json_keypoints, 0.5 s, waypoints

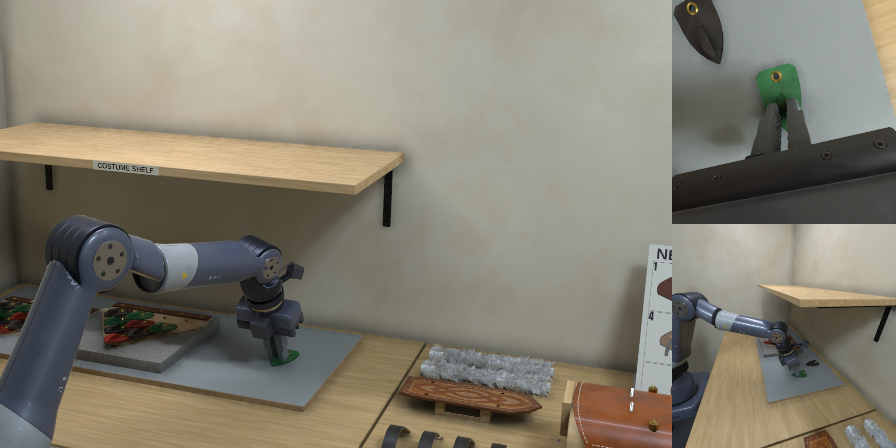R 636 -204 31, 40 -3 -91, -7 -100 0, 10. Base. Camera -804 -773 684, 92 30 -25, 31 -95 3
{"arm": {"points": [587.8, -200.7, 140.3, 637.2, -189.0, 30.5, 635.2, -218.8, 30.6]}, "base": [0.0, 0.0, 0.000]}

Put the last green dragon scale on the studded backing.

{"arm": {"points": [594.1, -140.6, 172.1, 643.7, -134.0, 62.6, 642.4, -154.0, 62.6]}, "base": [0.4, 0.3, -0.001]}
